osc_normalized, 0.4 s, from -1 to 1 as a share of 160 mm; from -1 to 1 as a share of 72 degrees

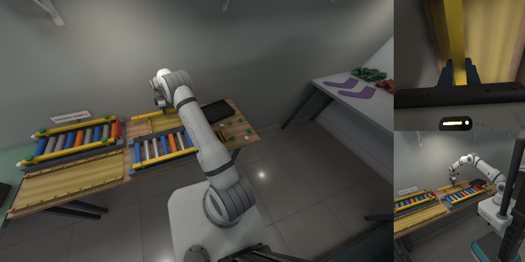R 734 161 64, 0 0 -100, -100 -4 0, 21. Base. Camera -4 129 740, 59 -17 -79, -28 -96 0

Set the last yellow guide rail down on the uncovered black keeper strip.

[-0.198, -0.010, 0.422, 0.000, 0.000, 0.000, 0.76, 0.000, 0.000, 0.000]
